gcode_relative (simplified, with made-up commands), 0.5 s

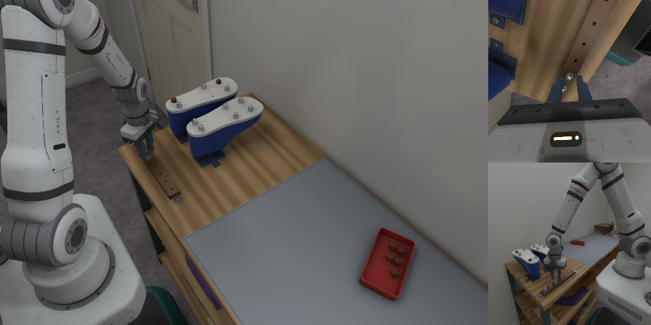R 349 293 57, 0 0 -100, -86 -51 0, 27. Base. Camera 148 -484 810, 40 55 -73, 82 -57 2

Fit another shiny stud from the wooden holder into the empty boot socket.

G91 G1 X0.7 Y2.0 Z-14.2
